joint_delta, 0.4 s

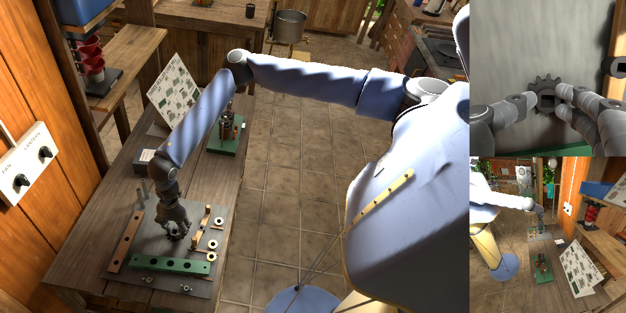R joints 85 14 -113 89 -65 -4 -14, 733 38 44, -2 1 -100, -100 1 2, 24, tips 0 -26 176, 15 19 178, -15 22 178. Torso joints 895. Base. Camera 396 560 1116, 16 -67 -73, -95 -31 7

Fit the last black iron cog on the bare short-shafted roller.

R529522508535484515497485t500527488i500480492m500480493 T508
